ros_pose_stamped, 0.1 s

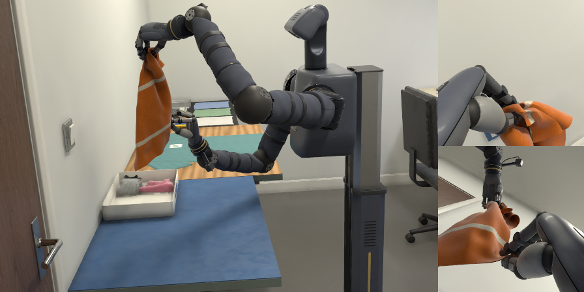R 540 38 387, 86 33 39, -45 13 88, 0, tips 13 38 125, 23 48 125, 4 48 126, -13 47 121, -28 49 109. L 574 137 616, 39 -51 -77, -85 13 -52, 0, tips 13 -36 125, 19 -52 126, 4 -50 126, -12 -47 122, -28 -49 109. Base. Camera 372 1731 748, 0 -97 -26, -100 1 -6
right_pose: {position: {x: 0.5398, y: 0.0375, z: 0.3875}, orientation: {x: 0.244, y: 0.493, z: 0.612, w: 0.568}}
right_gripper: {position: 0.0000}
right_thumb: {thumb_x: 0.0135, thumb_y: 0.0382, thumb_z: 0.1248}
right_index: {index_x: 0.0228, index_y: 0.0484, index_z: 0.1250}
right_middle: {middle_x: 0.0041, middle_y: 0.0479, middle_z: 0.1258}
right_ring: {ring_x: -0.0128, ring_y: 0.0467, ring_z: 0.1214}
right_little: {little_x: -0.0279, little_y: 0.0493, little_z: 0.1092}
left_pose: {position: {x: 0.5738, y: 0.1371, z: 0.6161}, orientation: {x: -0.563, y: 0.753, z: -0.341, w: 0.002}}
left_gripper: {position: 0.0005}
left_thumb: {thumb_x: 0.0134, thumb_y: -0.0356, thumb_z: 0.1253}
left_index: {index_x: 0.0195, index_y: -0.0517, index_z: 0.1259}
left_middle: {middle_x: 0.0042, middle_y: -0.0504, middle_z: 0.1256}
left_ring: {ring_x: -0.0125, ring_y: -0.0471, ring_z: 0.1220}
left_little: {little_x: -0.0280, little_y: -0.0490, little_z: 0.1095}
base: {forward: 0.0000, left: 0.0000, turn_left: 0.000}

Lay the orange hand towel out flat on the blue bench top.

right_pose: {position: {x: 0.5408, y: 0.0378, z: 0.3915}, orientation: {x: 0.229, y: 0.554, z: 0.610, w: 0.517}}
right_gripper: {position: 0.0004}
right_thumb: {thumb_x: 0.0169, thumb_y: 0.0582, thumb_z: 0.1174}
right_index: {index_x: 0.0203, index_y: 0.0388, index_z: 0.1216}
right_middle: {middle_x: 0.0047, middle_y: 0.0421, middle_z: 0.1227}
right_ring: {ring_x: -0.0127, ring_y: 0.0474, ring_z: 0.1214}
left_pose: {position: {x: 0.5721, y: 0.1707, z: 0.5930}, orientation: {x: -0.563, y: 0.752, z: -0.342, w: -0.026}}
left_gripper: {position: 0.0000}
left_thumb: {thumb_x: 0.0167, thumb_y: -0.0578, thumb_z: 0.1168}
left_index: {index_x: 0.0198, index_y: -0.0375, index_z: 0.1200}
left_middle: {middle_x: 0.0046, middle_y: -0.0453, middle_z: 0.1232}
left_ring: {ring_x: -0.0124, ring_y: -0.0477, ring_z: 0.1219}
left_little: {little_x: -0.0278, little_y: -0.0496, little_z: 0.1094}
